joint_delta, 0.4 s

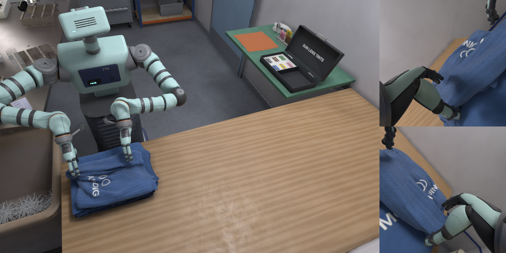R joints 93 71 -83 123 63 -79 110, 560 -175 117, 21 1 -98, 98 2 21, 75, tips 13 -5 104, 18 83 105, 3 83 105. L joints 77 39 -55 113 67 -114 112, 557 40 118, 20 -1 -98, -98 4 -21, 75, tips 13 4 104, 18 -83 105, 3 -83 105. Torso joints 175. Base. Camera 1201 66 985, -61 25 -75, 35 94 3

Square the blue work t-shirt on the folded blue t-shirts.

R538485503445610501434499t500499500i500500500m500501500 L535487519440585485481500t500500500i500500500m500500500 B500500500
